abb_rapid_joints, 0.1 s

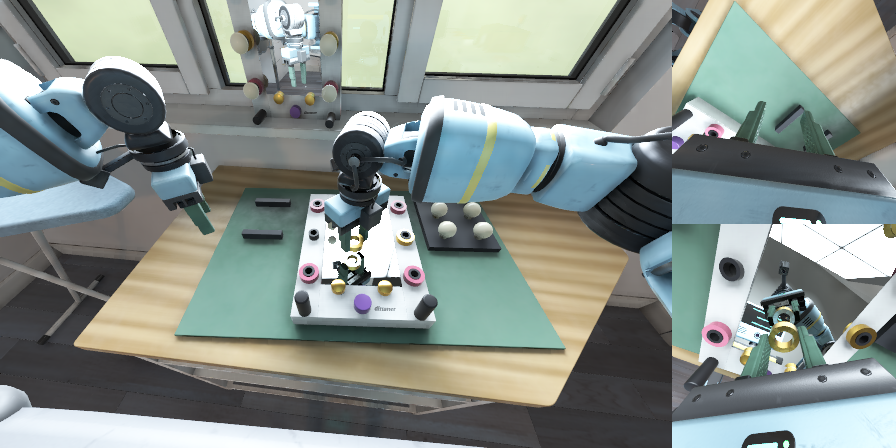R joints 128 14 -95 90 -84 87 34, 511 -13 93, -1 -1 -100, 67 -75 0, 39. L joints 127 54 -82 108 96 -99 -4, 498 272 154, 0 0 -100, 85 53 0, 50. Torso joints 318. Base. Camera 221 5 457, 67 5 -74, 7 -100 0
T_ROB_R: MoveAbsJ [128.3,13.7,-95.2,89.7,-84.3,86.7,33.8], vmax, fine, tool0;
T_ROB_R: g_MoveTo 38.5;
T_ROB_L: MoveAbsJ [126.7,53.8,-82.4,107.9,95.6,-99.2,-3.6], vmax, fine, tool0;
T_ROB_L: g_MoveTo 49.6;
Set_torso [318.0];
Set_base [0.0,0.0,0.0];

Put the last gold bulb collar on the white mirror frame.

T_ROB_R: MoveAbsJ [127.7,4.1,-94.6,77.0,-84.4,87.3,30.7], vmax, fine, tool0;
T_ROB_R: g_MoveTo 32.5;
Set_base [0.0,0.1,0.0];
